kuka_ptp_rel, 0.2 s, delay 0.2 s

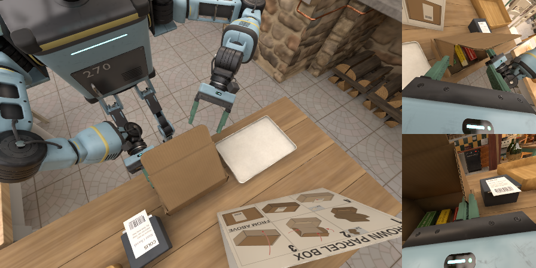R joints 111 9 -135 112 -3 -103 -48, 531 -67 891, 99 -1 -13, -1 -100 3, 2. L joints 93 67 -72 125 -96 41 24, 486 165 1004, 42 -67 -61, -62 -70 34, 87. Torso joints 430. Camera 747 -5 1508, -42 24 -88, 53 85 -2

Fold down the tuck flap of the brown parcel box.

R: GRIP(0.2)
L: PTP_REL {A1 3.13, A2 -7.92, A3 1.30, A4 -11.09, A5 8.00, A6 9.18, A7 -8.09}
